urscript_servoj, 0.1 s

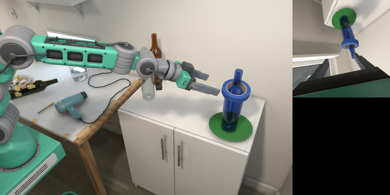R joints 49 17 21 75 0 5 0, 549 -575 335, 56 -67 -48, 76 65 0, 90. Torso joints 539. Camera -148 -768 826, 66 45 -61, 51 -86 -9
servoj([0.8630, 0.3027, 0.3643, 1.3171, 0.0051, 0.0924, -0.0020])
rq_move(46)
set_torso([0.539])

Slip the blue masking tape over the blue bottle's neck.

halt
